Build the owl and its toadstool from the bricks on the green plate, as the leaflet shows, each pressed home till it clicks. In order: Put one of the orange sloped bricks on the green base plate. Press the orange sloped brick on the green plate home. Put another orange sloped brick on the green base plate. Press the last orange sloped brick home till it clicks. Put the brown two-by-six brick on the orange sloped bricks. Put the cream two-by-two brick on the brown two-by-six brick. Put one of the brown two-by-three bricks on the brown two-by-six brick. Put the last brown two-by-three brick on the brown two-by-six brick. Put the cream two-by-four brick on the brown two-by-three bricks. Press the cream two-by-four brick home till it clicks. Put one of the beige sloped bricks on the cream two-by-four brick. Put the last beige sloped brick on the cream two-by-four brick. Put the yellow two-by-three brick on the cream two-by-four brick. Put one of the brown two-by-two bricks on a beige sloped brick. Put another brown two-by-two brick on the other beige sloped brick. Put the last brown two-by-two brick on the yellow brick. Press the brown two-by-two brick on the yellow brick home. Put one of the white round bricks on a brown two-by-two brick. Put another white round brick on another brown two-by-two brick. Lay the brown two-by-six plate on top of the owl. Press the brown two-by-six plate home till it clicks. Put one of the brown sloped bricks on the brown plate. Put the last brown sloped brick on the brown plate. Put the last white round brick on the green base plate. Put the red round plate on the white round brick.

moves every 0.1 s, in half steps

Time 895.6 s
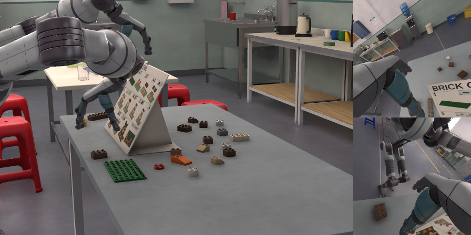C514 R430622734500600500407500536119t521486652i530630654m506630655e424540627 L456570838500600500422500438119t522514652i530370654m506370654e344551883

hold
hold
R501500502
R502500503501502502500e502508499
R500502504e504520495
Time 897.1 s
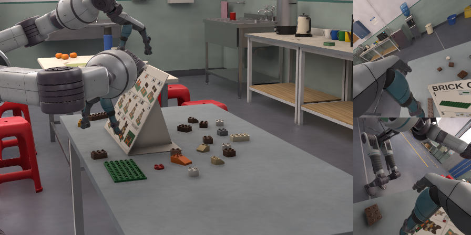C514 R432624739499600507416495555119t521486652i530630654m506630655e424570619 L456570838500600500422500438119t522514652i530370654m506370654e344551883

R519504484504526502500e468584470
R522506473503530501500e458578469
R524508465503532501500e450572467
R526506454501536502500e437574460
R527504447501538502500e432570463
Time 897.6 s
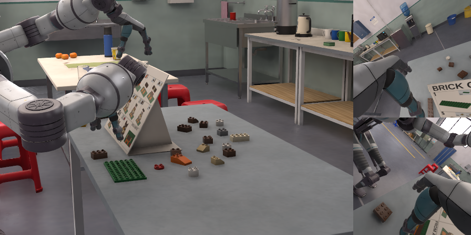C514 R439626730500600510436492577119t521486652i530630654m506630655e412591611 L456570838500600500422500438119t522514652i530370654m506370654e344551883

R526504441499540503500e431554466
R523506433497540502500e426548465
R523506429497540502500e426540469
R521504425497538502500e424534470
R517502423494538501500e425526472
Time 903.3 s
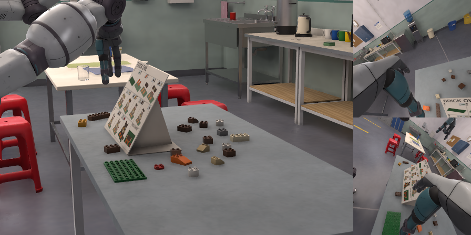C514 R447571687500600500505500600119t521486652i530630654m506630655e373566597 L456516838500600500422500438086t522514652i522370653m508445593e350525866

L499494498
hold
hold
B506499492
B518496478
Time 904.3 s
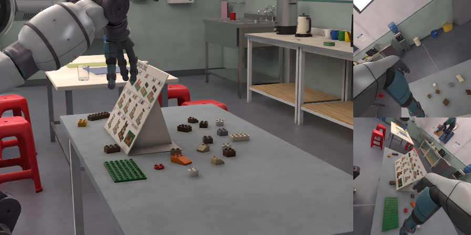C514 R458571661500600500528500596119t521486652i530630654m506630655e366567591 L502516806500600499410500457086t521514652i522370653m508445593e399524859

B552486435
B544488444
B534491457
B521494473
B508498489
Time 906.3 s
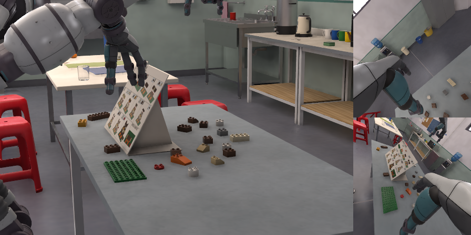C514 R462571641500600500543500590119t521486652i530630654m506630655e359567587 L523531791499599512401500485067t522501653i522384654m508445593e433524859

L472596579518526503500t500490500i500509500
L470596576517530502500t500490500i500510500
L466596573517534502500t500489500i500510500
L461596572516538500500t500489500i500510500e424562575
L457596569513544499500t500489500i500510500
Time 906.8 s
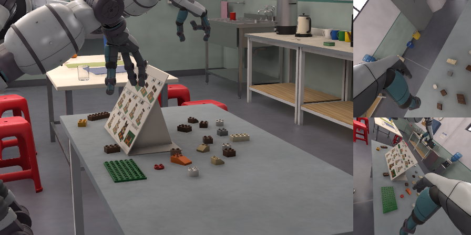C514 R462571641500600500543500590119t521486652i530630654m506630655e359567587 L515556811505596528401500516042t522485653i522400654m508445593e416539880

L455596566509550499500t500490500i500511500
L452592561506554499500t500492500i500505500
L450590557503558498500t500498500i500504500
L448586554502562499500t500498500e388522566
L444582551498566501500i500504500m500500499
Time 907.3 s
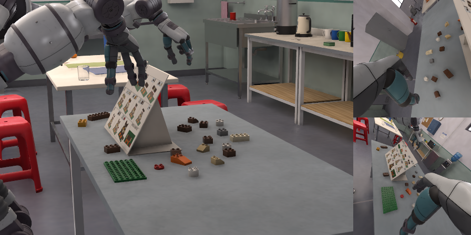C514 R462571641500600500543500590119t521486652i530630654m506630655e359567587 L502580827522594527423499564029t522476653i522408655m508446593e388550899

L443576550497568502500t500489498i501512498m500500497
L442574548496568505500t500499500i500501500m501500500
L443566545495568508500m500500501
L442562543496570509500
L441560542495572512500
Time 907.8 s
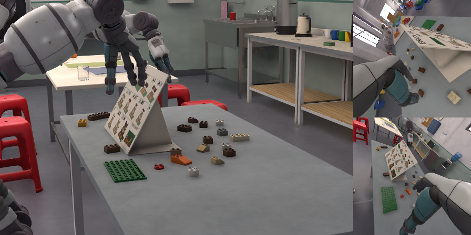C514 R462571641500600500543500590119t521486652i530630654m506630655e359566587 L486598838529595508476499597026t521475653i522410655m508446593e368552907

L439558543496574514500
L440554540499576514500
L439552538502576515500e522510490
L438550536503574517500e531504489
L438548536506574518500e534504487
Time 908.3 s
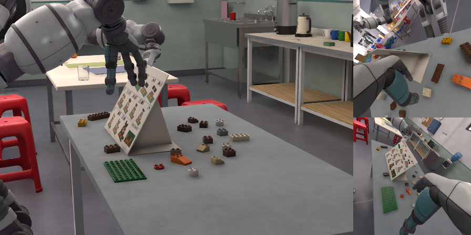C514 R462571641500600500543500590119t521486652i530630654m506630655e359567587 L471611847520598493537500593027t521475653i522410655m508446593e368556906

L437546535509576516500e537494488
L436546533511576515500e533492490
L435544536514576515500e526496489
L438544532514572512500e520500491
L445536528515568510500e518478499
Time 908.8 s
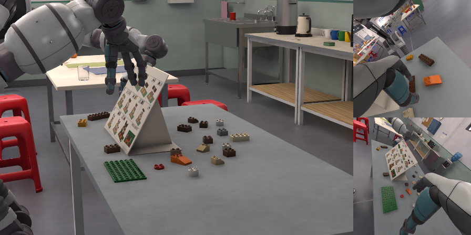C514 R462571641500600500543500590119t521486652i530630654m506630655e359566587 L453624856505600493587500549027t522475653i522410655m508446593e374555904

L452530521514556508500e516470504
L463522517512542505500e513464506
L478512510508524502500e511474503
L493502504504510502500
hold
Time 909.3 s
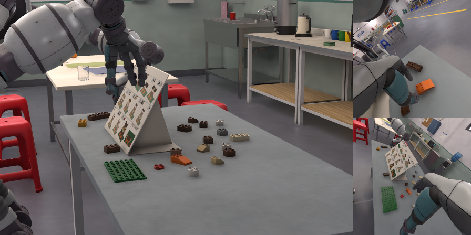C514 R462571641500600500543500590119t521486652i530630654m506630655e359567587 L444630860500600500598500518027t521475653i522410655m508446593e376548905

hold
L500514512
L498528524502500499500t500498500i500501500
L497532527t500497500i500502500
L499524522t501488498i501510498m500500498
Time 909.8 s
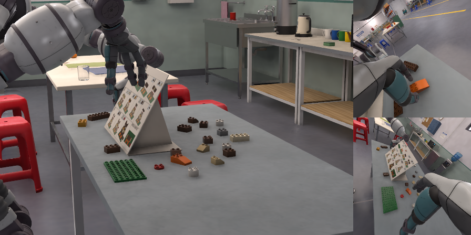C514 R462571641500600500543500590119t521486652i530630654m506630655e359567587 L444634863500600500598500518025t522473653i522411655m508446593e375550905

L500518512t500498500i500502500m500500501
L499514503t500495499i500505499m500500499
L499508498t499503501i499497501m500500501
L500504500t499499501i500501501
Lt499498501i500502501
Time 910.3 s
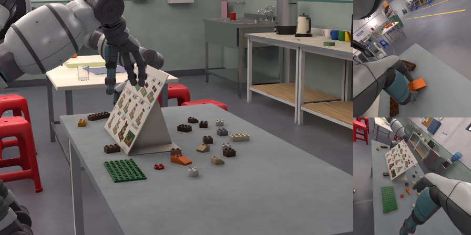C514 R462571641500600500543500590119t521486652i530630654m506630655e359567587 L444637865500600500598500518018t521468653i523415655m508446592e375551905

Lt500495500i501504500
Lt501494499i501505499
L500498500t501484496i502516496m500500497
L500486500t503474492i504526492m500501496
L497472499t503474492i504526492m500500496
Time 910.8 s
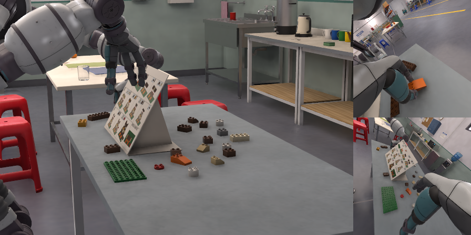C514 R462571641500600500543500590119t521486652i530630654m506630655e359567587 L444636865500600500598500518012t521464653i523419655m509446589e375551905

L489452497t503475492i504524492m500500496
L475442494t502477493i503522493m500500496e480472517
L440456482t502480494i502520494m500500496e458474523
L409484472t502481495i502518495m500500496e436484526
L408500473t503482495i503517495m500500496
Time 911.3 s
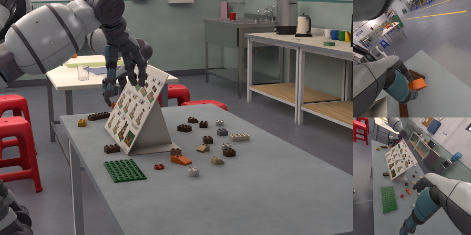C514 R462571641500600500543500590119t521486652i530630654m506630655e359567587 L430626861501600501598499518012t521464653i523418655m509446583e365545910

L426504481t502484496i502516496m500500496
L459504489t502485496i502515496m500499497
Li502514496
Lt502486496m500499499
Lt502487497i502513497m500499499
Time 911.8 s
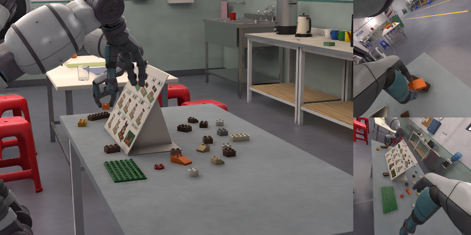C514 R462571641500600500543500590119t521486652i530630654m506630655e359567587 L422627859500600501598499518013t521465653i523418655m509445579e358545912

hold
Lt502485496i502514496 B498498500
L499500498 B495493500
Lt502486497 B491488500
B487483500
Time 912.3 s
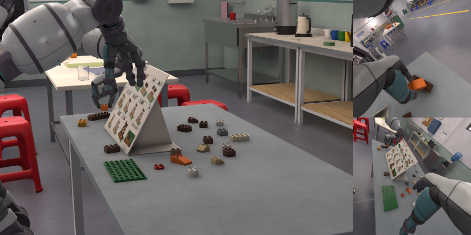C514 R461571638500600500543500590119t521486652i530630654m506630655e358566584 L421627855500600500598500518013t521465653i523418655m509444578e357545909

Lt501485496i502515496 B483479499
B480475499
B478472499
B476469500
B474466500
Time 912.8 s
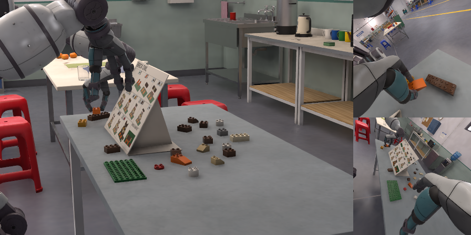C514 R453571620500600500543500590119t521486652i530630654m506630655e351566568 L414627837500600500598500518013t521465653i523418655m509444578e351545893

B472464499
L499498498 B470463499
B470462499
B470462499
B471463499
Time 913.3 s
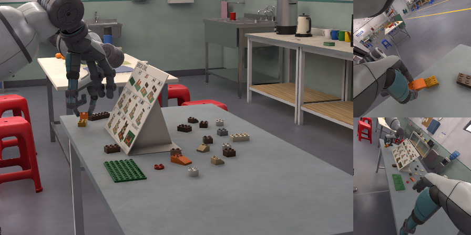C514 R443571596500600500543500590119t521486652i530630654m506630655e341567544 L405626813500600500598500518013t521465653i523418655m509444578e342545870

B472464499
B473465500
B474467500
B477471499
B480475499
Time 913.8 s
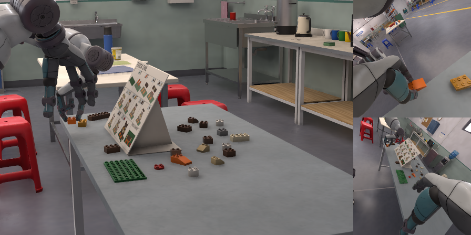C514 R434571575500600500543500590119t521486652i530630654m506630655e332567523 L397626792500600501598500517013t521465653i523418655m509444578e334545848

B483478499
B486482500
B490487500
B493492500
hold
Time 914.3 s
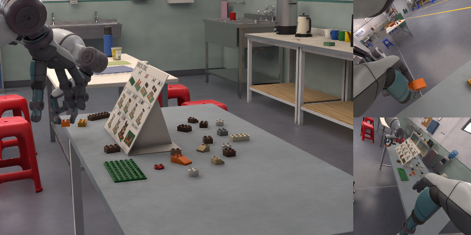C514 R431571566500600500544500590119t521486652i530630654m506630655e328567513 L393626784500600501598500517013t521465653i523418655m509444578e330545838

Lt503485496i502514496
hold
hold
hold
Lt501484496i502515496
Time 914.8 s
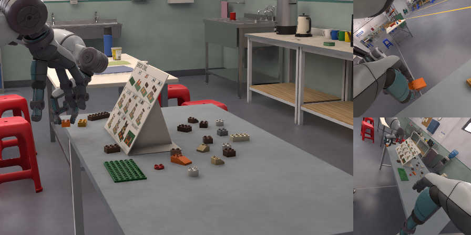C514 R431571567500600500544500590119t521486652i530630654m506630655e328567513 L393627784500600500598500517013t522465653i523418655m509444578e330545838

Li502516496
Lt502484496
hold
Lt502485496i502515496
hold
L507500489500494500500t502486496i502514496
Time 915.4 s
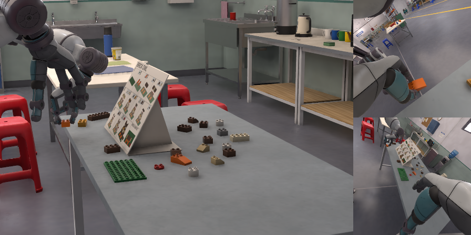C514 R431571567500600500544500590119t521486652i530630654m506630655e328567513 L393627784500600500598500517013t522465653i523418655m509444578e330545838

L519500466500484500500
L536502439500470500500
L550502415500460500500t502484496i502515496
L559502403500452500500t502483495i503517495e556524474
L562502396499448498500t502482495e555522472
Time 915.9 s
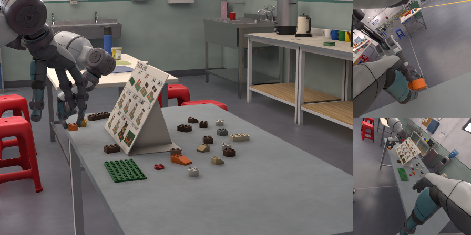C514 R431571567500600500544500590119t521486652i530630654m506630655e328566513 L403627767499600501590500545013t522465653i523418655m509444578e341550833

L562500396499448498500e551524472
L561502395497448499500e547526470
L563502394496448498500e545526469
L563502394498448497500e542524468
L561504395499448498500e542526468
